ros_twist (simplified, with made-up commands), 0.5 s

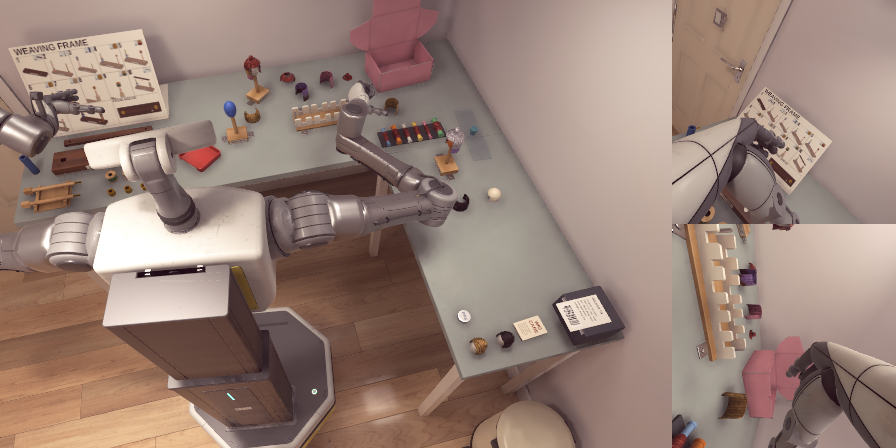R 674 -475 945, 42 -72 -56, 91 36 23, 71, tips 9 -10 133, 16 108 136, 7 47 80, -10 43 72. L 542 339 1133, 66 -62 -43, -63 -76 14, 104, tips 9 10 133, 25 -112 135, 6 -113 135, -11 -113 131. Base. Camera -425 -256 1954, 53 -4 -85, -9 -100 -1

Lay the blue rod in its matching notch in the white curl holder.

right_twist: {linear: {x: -0.080, y: -0.052, z: -0.138}, angular: {x: 0.21, y: 0.38, z: -0.43}}
right_gripper: {position: 0.072}
right_thumb: {thumb_x: 0.000, thumb_y: 0.000, thumb_z: 0.000}
right_index: {index_x: 0.000, index_y: 0.000, index_z: 0.000}
right_middle: {middle_x: 0.000, middle_y: 0.000, middle_z: 0.000}
right_ring: {ring_x: 0.000, ring_y: 0.000, ring_z: 0.000}
left_twist: {linear: {x: 0.000, y: 0.000, z: 0.000}, angular: {x: 0.00, y: 0.00, z: 0.00}}
left_gripper: {position: 0.104}
left_thumb: {thumb_x: 0.000, thumb_y: 0.000, thumb_z: 0.000}
left_index: {index_x: 0.000, index_y: 0.000, index_z: 0.000}
left_middle: {middle_x: 0.000, middle_y: 0.000, middle_z: 0.000}
left_ring: {ring_x: 0.000, ring_y: 0.000, ring_z: 0.000}
cmd_vel: {linear: {x: 0.000, y: 0.000}, angular: {z: 0.000}}
